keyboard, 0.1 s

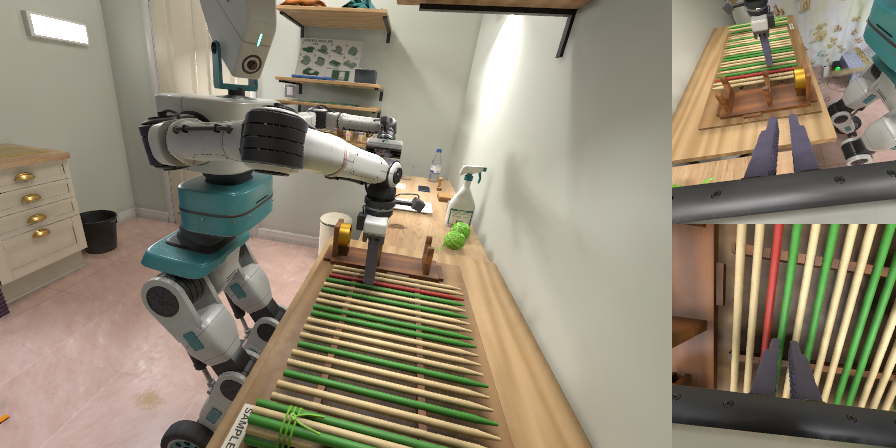R 116 404 671, 0 100 0, -22 0 -98, 14. L 166 250 1081, -18 58 -80, -97 0 22, 16. Base. Camera 467, 3 38 93, 100 -8 0

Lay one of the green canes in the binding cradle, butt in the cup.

R> d11 f3 s1
